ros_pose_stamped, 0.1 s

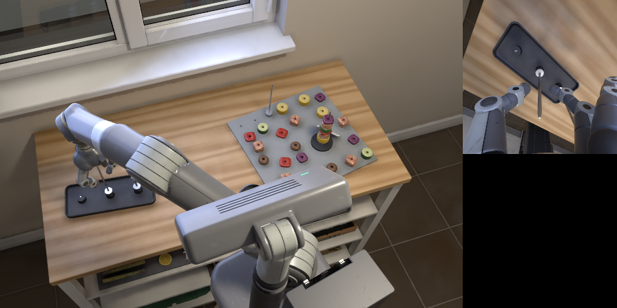R 628 312 981, -1 -1 -100, 37 -93 0, 36, tips 0 -31 176, 30 121 160, 0 28 178, -30 122 160. Base. Camera -228 314 2266, 48 -26 -84, -48 -88 0
pose: {position: {x: 0.6279, y: 0.3120, z: 0.9807}, orientation: {x: 0.982, y: 0.190, z: -0.006, w: 0.003}}
gripper: {position: 0.0356}
thumb: {thumb_x: 0.0000, thumb_y: -0.0306, thumb_z: 0.1759}
index: {index_x: 0.0303, index_y: 0.1215, index_z: 0.1599}
middle: {middle_x: 0.0000, middle_y: 0.0283, middle_z: 0.1779}
ring: {ring_x: -0.0303, ring_y: 0.1215, ring_z: 0.1599}
base: {forward: 0.0000, left: 0.0000, turn_left: 0.000}

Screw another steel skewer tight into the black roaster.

pose: {position: {x: 0.6296, y: 0.3120, z: 0.9806}, orientation: {x: 0.959, y: 0.279, z: -0.040, w: 0.026}}
thumb: {thumb_x: 0.0000, thumb_y: -0.0308, thumb_z: 0.1758}
index: {index_x: 0.0303, index_y: 0.1259, index_z: 0.1556}
middle: {middle_x: 0.0000, middle_y: 0.0285, middle_z: 0.1778}
ring: {ring_x: -0.0303, ring_y: 0.1256, ring_z: 0.1559}
